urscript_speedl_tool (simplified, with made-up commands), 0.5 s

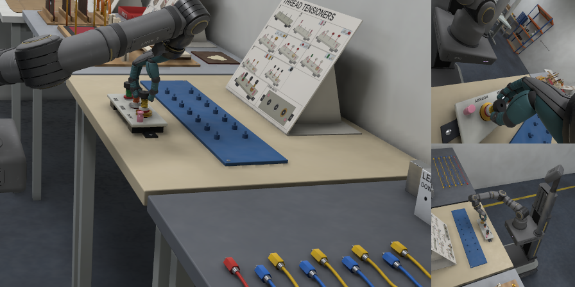R -122 394 1515, 0 100 1, -75 -1 66, 26, tips 13 20 104, 20 58 106, 5 58 105. Base. Camera 470, 3 31 95, 100 -8 0

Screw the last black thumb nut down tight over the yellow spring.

speedl(in_tool([0.000, 0.000, -0.001, 0.00, -0.01, -0.79]), a=5)
rq_move(198)
set_thumb([0.000, -0.001, 0.000])
set_index([0.000, -0.018, 0.000])
set_middle([0.000, -0.013, -0.001])
set_base([0.000, 0.000, 0.000])
